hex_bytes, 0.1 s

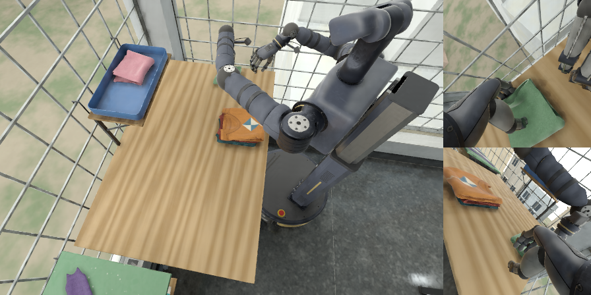R 177 852 886, -24 97 -11, -88 -26 -40, 31, tips 15 24 124, 21 70 125, 4 70 125, -13 70 122, -28 72 109. L 25 896 934, -10 89 -44, -20 -45 -87, 46, tips 15 -16 124, 21 -77 125, 4 -78 125, -13 -78 122, -27 -80 109. Base. Camera 934, -2 89 46, 100 2 0

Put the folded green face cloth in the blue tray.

800800800800800800AE28008008008008008008008008008008008008008008007FD80C7F680C7FA7FE84F800800800800800800800800800800800800800800800800800800
